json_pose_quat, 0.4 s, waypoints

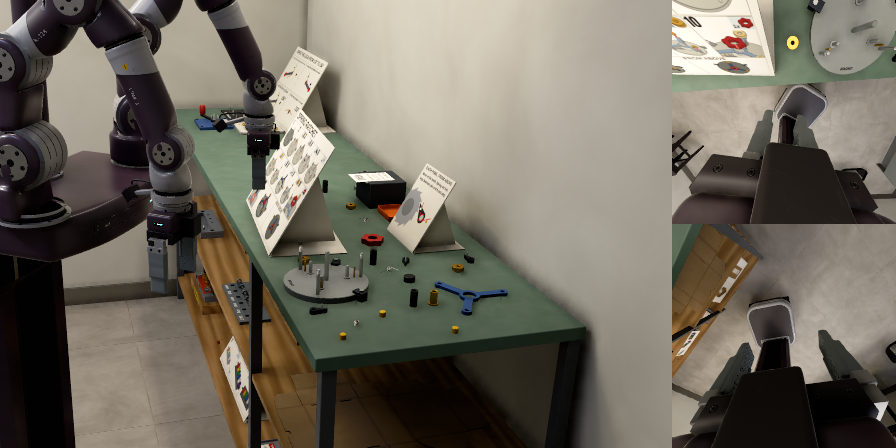R 313 -156 173, 0 0 -100, 0 -100 0, 94. L 271 333 198, 1 0 -100, 34 -94 0, 32. Base. Camera 948 -1353 756, -26 90 -34, 95 29 4
{"right": {"position": [0.313, -0.156, 0.173], "rotation": [0.000, -1.000, 0.000, 0.000], "gripper": 0.094}, "left": {"position": [0.271, 0.333, 0.198], "rotation": [0.001, -0.985, -0.175, -0.003], "gripper": 0.032}, "base": [0.000, 0.000, 0.000]}

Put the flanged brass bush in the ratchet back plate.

{"base": [-0.026, 0.058, -0.253]}
